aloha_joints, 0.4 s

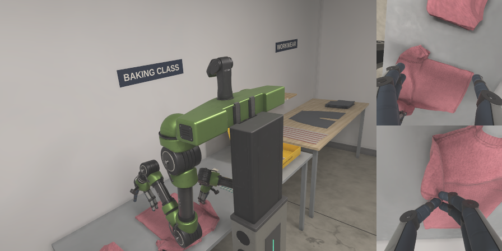R joints -35 -21 127 -42 -104 -74, 353 -125 105, 26 11 -96, -24 97 5, 0, tips 0 -5 146, 12 7 147, -12 5 147. L joints -6 -2 137 -14 -96 -169, 445 217 242, 0 5 -100, 98 21 1, 126, tips 0 75 146, 12 -74 146, -12 -74 146. Torso joints 684. Base. Camera -598 764 1040, 71 -62 -32, -68 -72 -10
[-0.099, -0.032, 2.385, -0.237, -1.671, -2.951, 1.00, 0.000, 0.075, 0.146, 0.012, -0.074, 0.146, -0.012, -0.074, 0.146, -0.616, -0.360, 2.221, -0.726, -1.814, -1.291, 0.00, 0.000, -0.005, 0.146, 0.012, 0.007, 0.147, -0.012, 0.005, 0.147, 0.684, 0.000, 0.000, 0.000]

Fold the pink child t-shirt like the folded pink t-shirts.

[-0.081, -0.034, 2.389, -0.229, -1.670, -2.948, 1.00, 0.000, 0.075, 0.146, 0.012, -0.074, 0.146, -0.012, -0.074, 0.146, -0.794, -0.288, 2.147, -0.722, -1.882, -1.137, 0.00, 0.000, 0.020, 0.131, 0.012, -0.013, 0.137, -0.012, -0.013, 0.138, 0.684, 0.000, 0.000, 0.000]
